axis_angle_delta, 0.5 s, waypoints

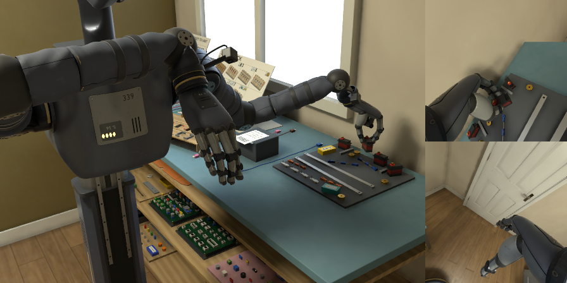R 435 73 1168, 0 0 -100, 100 0 0, 96, tips 15 -12 123, 21 106 124, 4 106 125, -13 107 122, -28 104 102. L 144 791 930, -1 0 -100, -43 -90 0, 16, tips 15 -31 124, 24 -62 125, 6 -62 125, -10 -42 56, -22 -42 51. Base. Camera 1106 -311 1544, -80 45 -40, 50 86 -5

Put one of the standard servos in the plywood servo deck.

right position: 0.0 0.0 0.0
left position: -10.8 0.9 5.4; rotation: -0.01 -0.01 1.00 24.2; gripper: 0.1; thumb: 0.1 -1.1 -0.4; index: -0.1 0.6 -0.2; middle: 0.0 0.5 -0.2; ring: 0.0 0.0 0.0; little: 0.1 0.1 0.0
base: 0.0 0.0 0.0
